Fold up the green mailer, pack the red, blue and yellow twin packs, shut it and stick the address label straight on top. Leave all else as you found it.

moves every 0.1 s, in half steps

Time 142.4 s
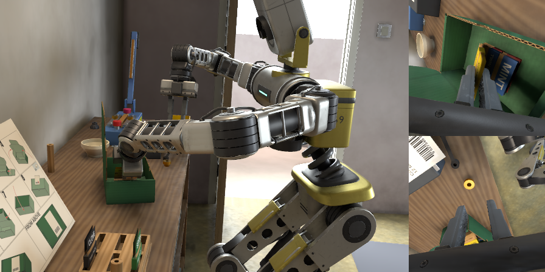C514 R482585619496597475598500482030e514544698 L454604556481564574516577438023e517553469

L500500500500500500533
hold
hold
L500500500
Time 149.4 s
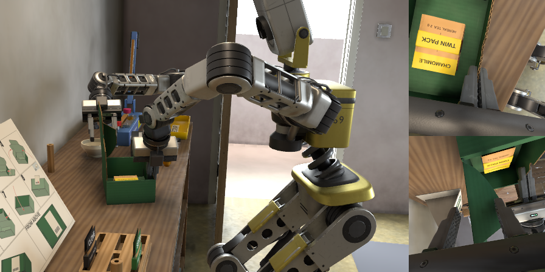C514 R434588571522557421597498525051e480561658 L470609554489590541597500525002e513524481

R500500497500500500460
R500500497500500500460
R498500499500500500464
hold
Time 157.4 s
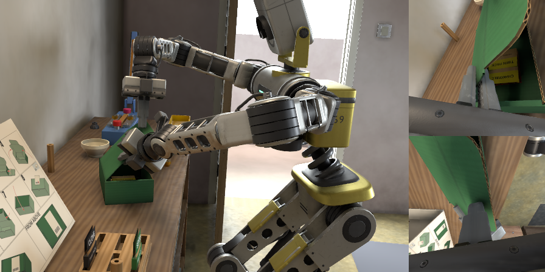C514 R463577559500593464596510527000e478533649 L453593543443544569571568516006e533542458

R521560508494500518500 L502508501495498516500
R508564503495500521500e503514520 L502506501498498516500
R494564501496500522500 L505504504498498516500e491486508
R484560498496500519500 L506504505498500513500
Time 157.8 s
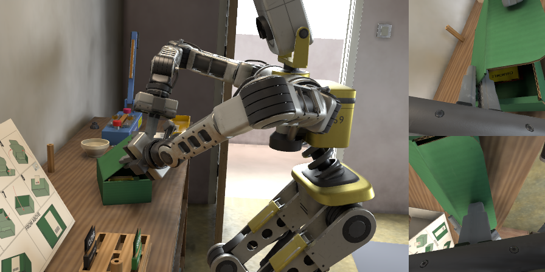C514 R466588560486590460593526526000e479535654 L453595542436538566560578514006e530535461

R478554496497500515500 L508504506499502512500
R481538496498500509500
L505496506504502501500
hold
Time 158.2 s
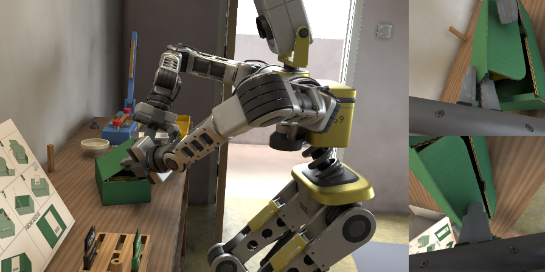C514 R464594559479588457590534525000e479538655 L453596542433535565555583512006e529534462

R494510501 L505496506
hold
R488510499 L507500508501504506500
R484512498 L510504507499504512500e505520494
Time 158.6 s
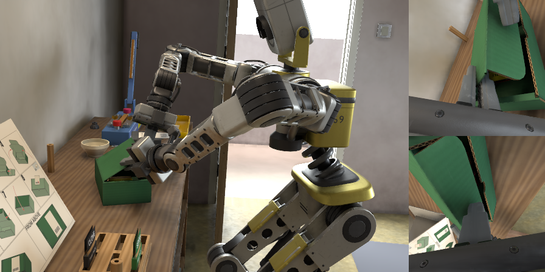C514 R464595559479588458591534526000e479539654 L454596542432534565554584512006e529535462

R484514498 L511506508498504516500e503526492
R488514499 L511508508498504516500e503528492
R494514498 L511508508497504515500e502528494
R497514500 L510510510495504516500e503530492
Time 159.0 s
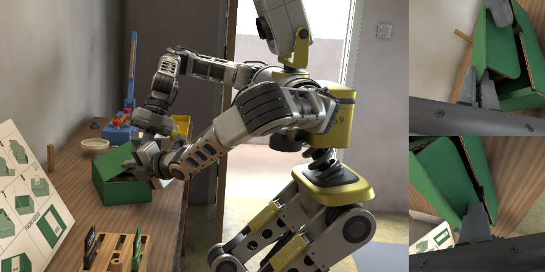C514 R463598559480589458591533526000e478540654 L454597542428528564544589510006e529539461

R500512500 L510510510497504515500
R504508501 L508510509498504513500
R522490504 L508508509498506509500e506524492
R532468507 L507506508499504504500e509526492
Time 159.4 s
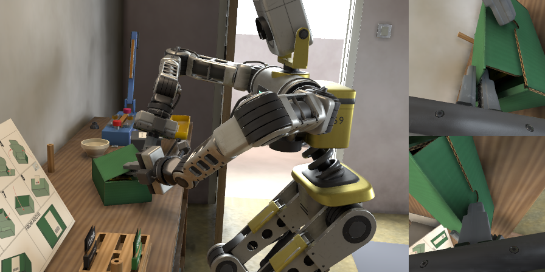C514 R466599560480589458591533526000e479540655 L455599543426522564534594507006e529544460

R508450506505502496500 L503506502498502503500e506520495
R472444501510502490500 Le505514496
R445466497516502482500 L500504500499500502500
R438498497521504475500 Le504514498
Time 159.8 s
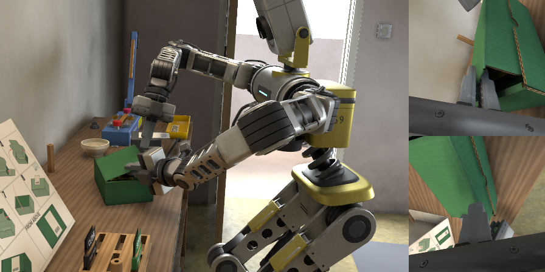C514 R464590561483591463593528526000e479535652 L456599543426521564532594506006e530547459

R458524499517502480500 L500504500500500503500
R484536501510502490500
R495526504 L501502498499500502500e505508496
R499510502500500500500 L501502498
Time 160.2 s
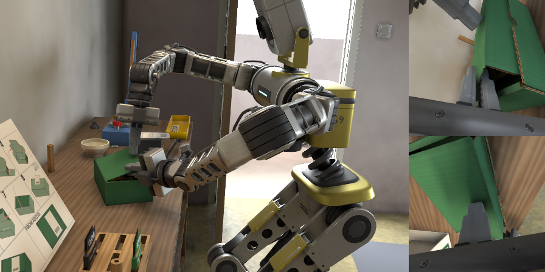C514 R456595561494596473596513526000e477538646 L456599543426520564530595506006e531549459

hold
hold
L498496499501502498515
L500492497e513506489
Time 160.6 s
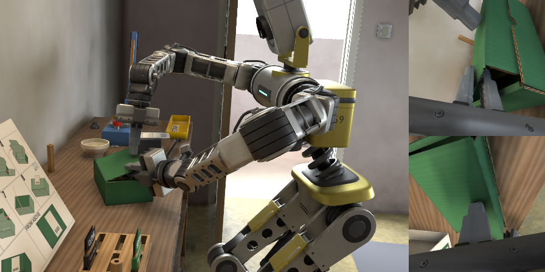C514 R456595561494596473595513527000e477538646 L456599543426519564530595506020e531549458

L516492485e540514480
L535488469e568522468
L545484459e581516468
R499504502 L545482459e580504472
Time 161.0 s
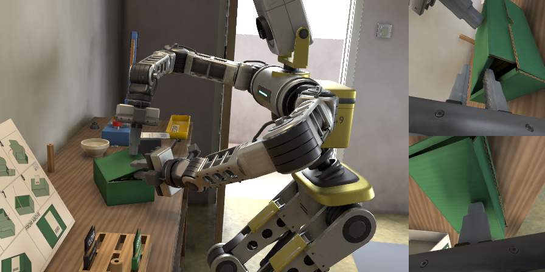C514 R456595561494596473595513527000e477538646 L462597538426520565531595506021e544553453

R503514502 L534472470e564494480
R506524502 L519458484500500500500
R506530502 L510452493
R506528502 L510454493
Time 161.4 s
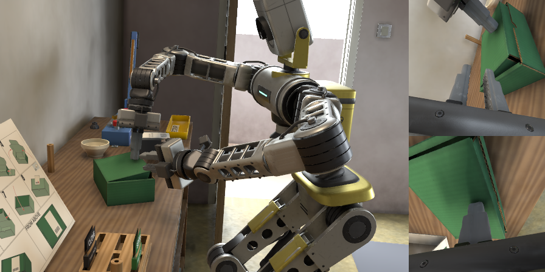C514 R457599561494596473595514527000e476540646 L467589533426520565531595506021e555551450

R504530501 L508464493
R503528500 L506472495
R500518500 L504484498
hold
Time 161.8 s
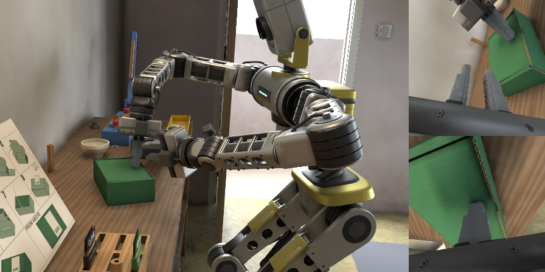C514 R458604561494596473595514527000e476542647 L469582532426520565531595506021e559549449

hold
hold
R500486500 L514502515503508482500
R502466501 L527502530509516464500
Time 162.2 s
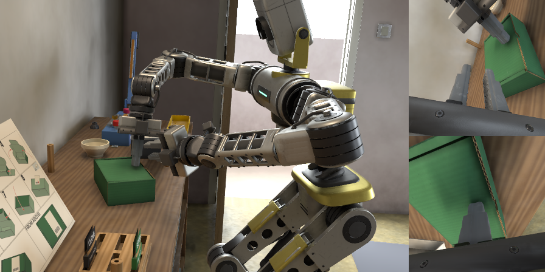C514 R458602561494596473595513527000e476542647 L471583534431525568539592506021e559548449

R506448512500504500500 L538502536509518454500
R511444526500506497500e511466526 L542506531505516449500
R516450539500508497500 L547506524503512445500e490462507
R527468567501514496500 L552512511497506436500e496476505
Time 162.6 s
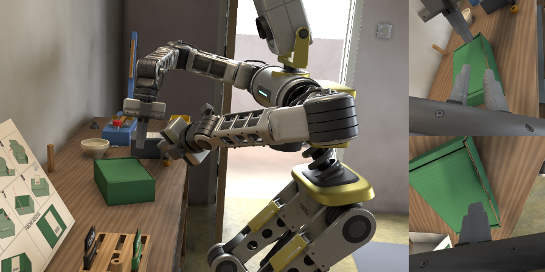C514 R461591568494596473597512521000e479536652 L480584540452545576572569504021e557539451

R537482592500520493500 L555516496489498430500e500480503
R541488602499524492500 L553514479479486430500e500488503
R545490605499524492500 L551516461473476433500e502500501
R545490608500524493500 L544512443468466439500e506498499
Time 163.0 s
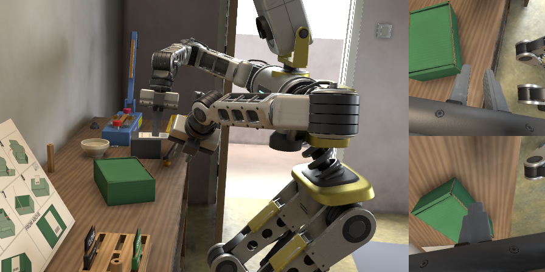C514 R469589588494596473600508506000e488535673 L490587535472571564595532506021e557537451

R545490608500524493500 L539504434468458446500e505490504
R545488608500524490500 L531496428466452455500e507490500
R541488602500522490500 L527494426464450464500
R536492586500518493500 L524492433469454472500
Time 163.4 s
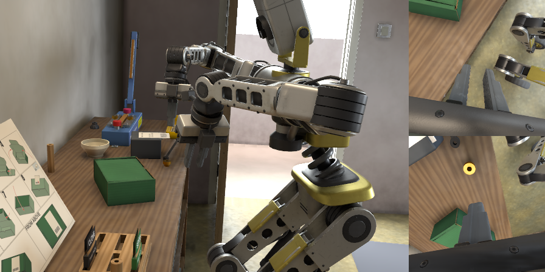C514 R478586611495596473599502489000e506539693 L498586520483592536594504535021e559535451

R527494565501514496500 L518492449475464479500
R514496535 L509496472486480489500
R503500510501502498500
L500500500
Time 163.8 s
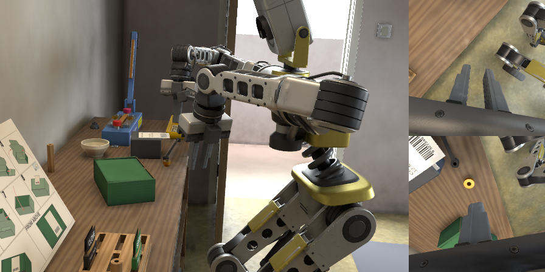C514 R482585619496596474598500482000e515542698 L500585513487597522587500550021e559533451

hold
R499500502 B500500498
B500500490
B500500477
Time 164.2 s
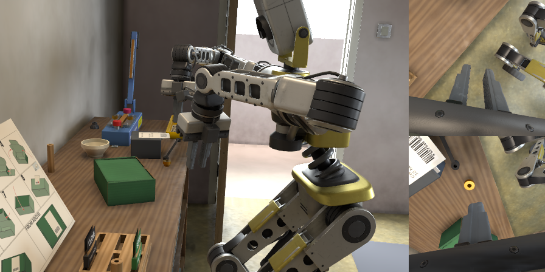C514 R482585620495596474598500481000e516542699 L499585514487597523587500549021e558533451

L499500502 B499500461
R502500501 B499500448
B499500438
L499500502 B499500432
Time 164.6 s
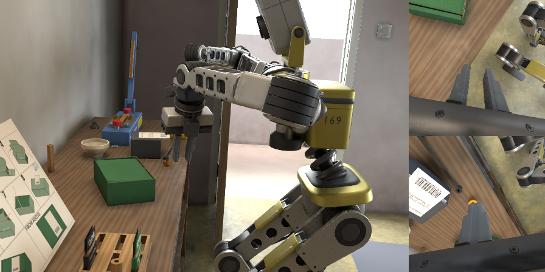C514 R491585635491596475593499464000e534542706 L489585528491597524594500533021e539533455

B499500429
B499500430
B499500436
R500500500 B499500445
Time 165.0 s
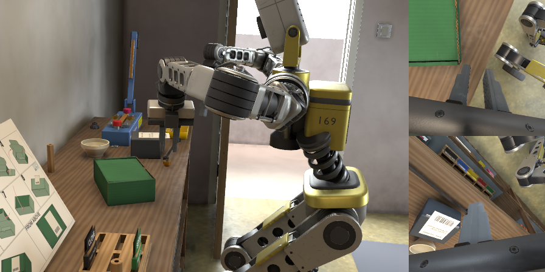C514 R504585650486596477584500446000e562542711 L481585546497597526599500513021e514533464

B499500457
L501500498 B499500471
B500500486
R498500499 L500500497
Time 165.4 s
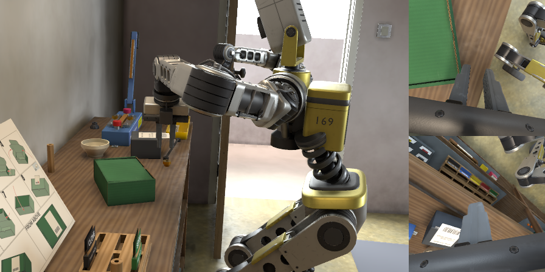C514 R510585655484596478580500440000e575542711 L479585552498597526600500506021e504533470

hold
hold
hold
R485502497503488517540 L478502486504492501480
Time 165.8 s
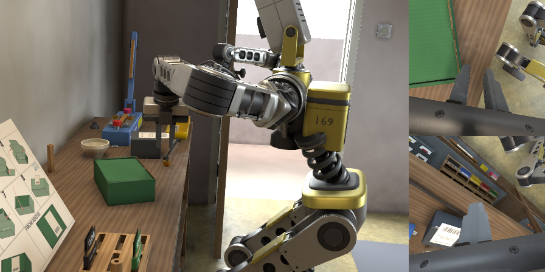C514 R509585655483596479581501441000e574542711 L478585552498597526600500506020e504533470

R470502490507474535540 L455506470509486502500
R457502484510464550537 L438508459510480503500
R449502482512458558500 L427508454512476504500
R449502482511456563500 L424508451513474502500
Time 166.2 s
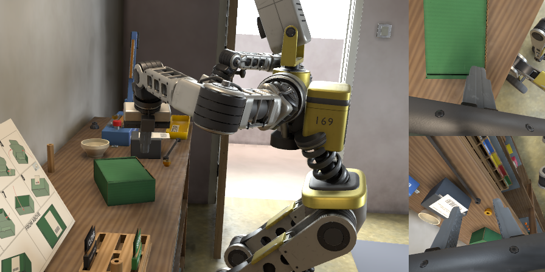C514 R499586651454586476587537467046e578545711 L464587542492594534597501522000e509540465

R449500478513456564500 L425508450513474502500
R449500478513454564500 L433508456510478503500
R449502478511456563500 L446506465508482503500
R449522482510462554500 L470502480506490502500
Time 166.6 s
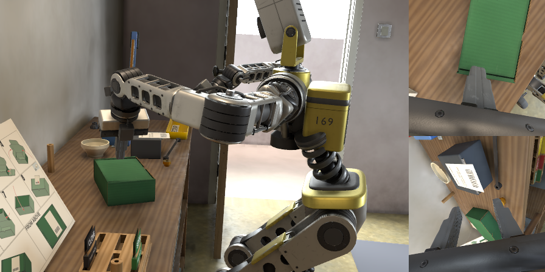C514 R490586647431563465569572494046e584549711 L452588534485591539593500536000e512544463

R450544483508470543500
R455560487504482525500
R463564493
R480542497e467508501
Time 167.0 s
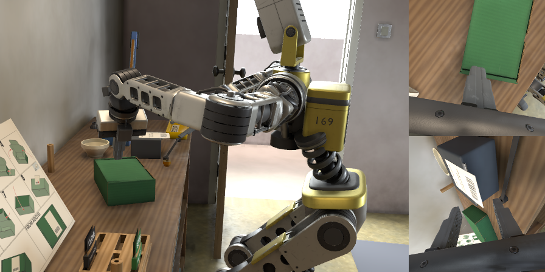C514 R479599644425550456553585506046e576553711 L451588533485590540593500537000e512545463

R494514501500500500500
L500500500
hold
R500502500
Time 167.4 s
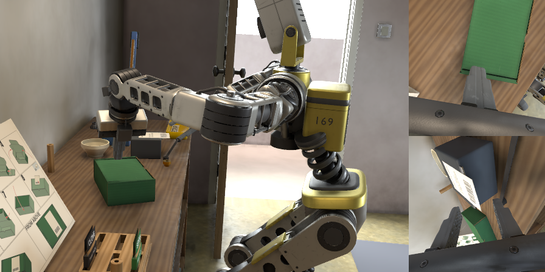C514 R479599644425550456553585507046e575553711 L451588533484590540593500537000e512545463

hold
hold
R484500498
R467500498
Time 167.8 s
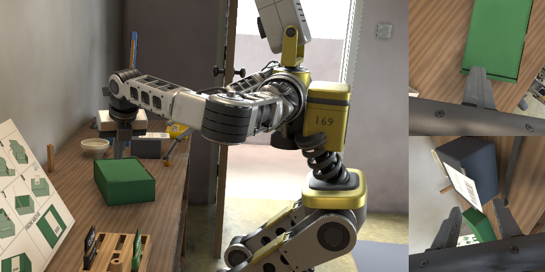C514 R477599644425550456553585507046e574553711 L451588533484590540593500537000e512545463

R460502498
R464500496
R478500496
hold
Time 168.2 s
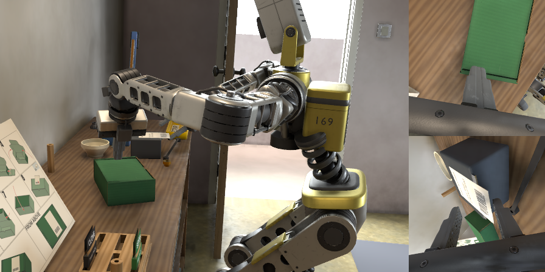C514 R471600643425550456553585507046e566553711 L451588533484591540593500537000e512545463

hold
hold
R500500500500500500460
R500500500500500500460
R500500500500500500462
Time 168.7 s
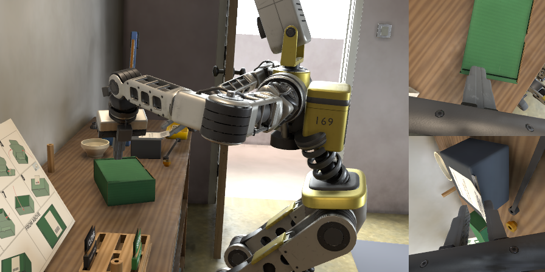C514 R471600643425550456553585507023e566554711 L451588533484591540593500537000e512545463

hold
hold
hold
hold
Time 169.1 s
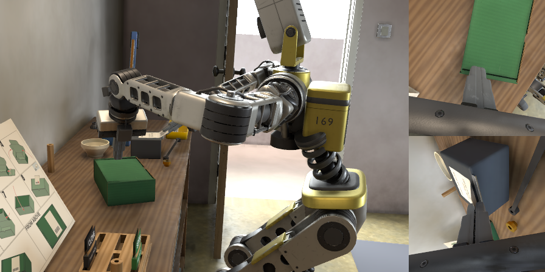C514 R471600643425550456553585507000e566554711 L451588533484590540593500537000e512545463

hold
R504476501501500496500 L500500503
R506450502502500491500
R510426503502500484500
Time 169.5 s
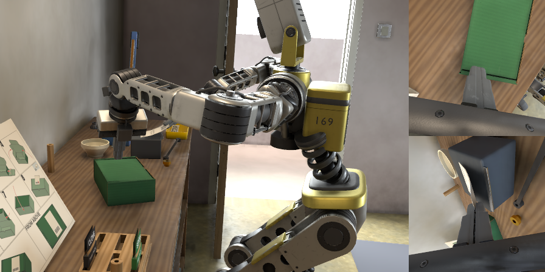C514 R471594643427552457555583507000e567550711 L451588534484590540593500537000e512544463

R509418494503500480500
R503430462501496481500e466448490
R489450427501492486500
R474474404502492491500
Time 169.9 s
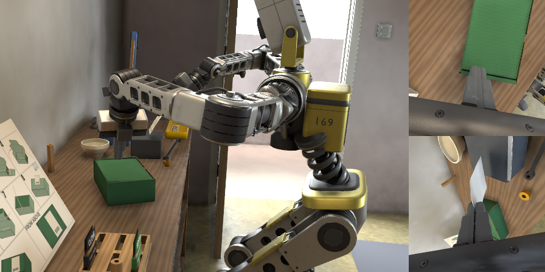C514 R471579633436563455566574511000e560539709 L451588534484591540593500537000e512545463

R466494391501490498500
R465504385499490502500
R465502382499490502500e392488441
R465502382500490500500e396488429
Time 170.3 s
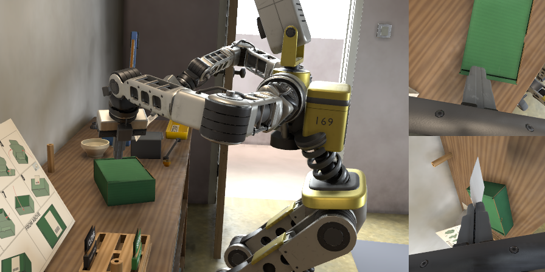C514 R463579608440563451565574516000e536535698 L451588534484591540593500537000e512544463

R464502384499490502500e407492424
R465504385497488500500
R464502384497488500500
R464502384500490500500
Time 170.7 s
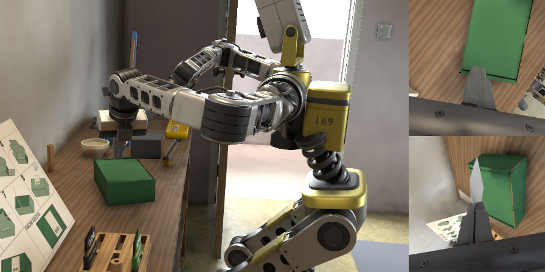C514 R456580583445563446564574521000e517534680 L451588534484591539593500537000e512544463

R466504388500490500500e443500406
R470502399499490502500
R474502417499492502500
R483500453
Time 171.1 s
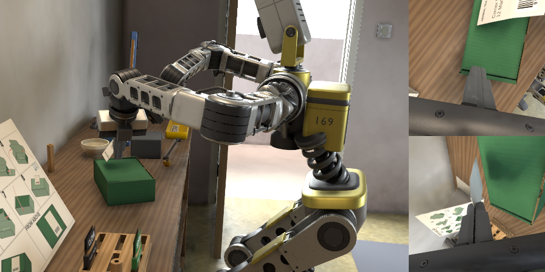C514 R450580562448563442562574525000e507535661 L451588534484591540593500537000e512544463

R493500485
hold
hold
R499500502
